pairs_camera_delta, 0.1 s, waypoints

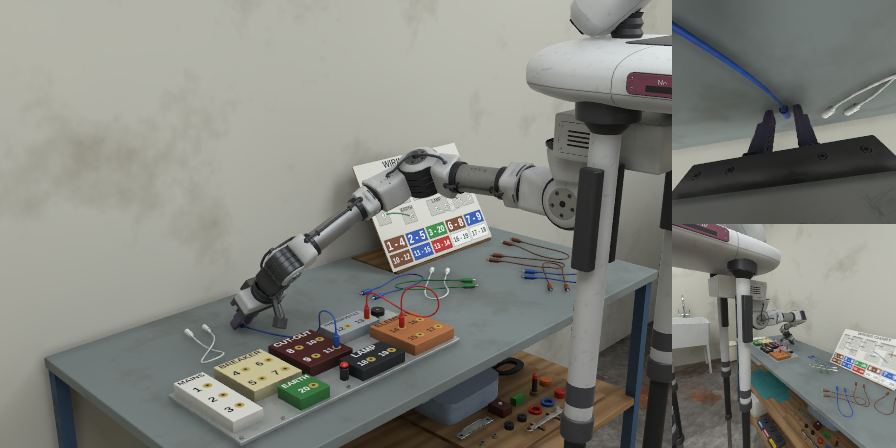R -213 219 1852, -47 59 66, -68 23 -70, 26. Base. Camera 772, -2 -95 -30

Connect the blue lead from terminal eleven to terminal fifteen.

position x=+0 y=+2 z=+2 rotation rx=-0.1 ry=+0.1 rz=-0.4 grip=-26 | base forward=+0 left=+0 turn_left=+0.0
